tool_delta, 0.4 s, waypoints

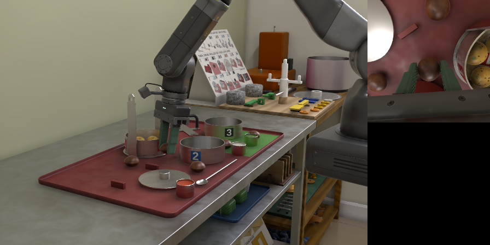R -46 359 1162, -14 99 -9, -53 0 85, 37. Base. Camera 406, 0 24 97, 100 0 0

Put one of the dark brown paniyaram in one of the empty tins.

R488487454509501450499 B500500500
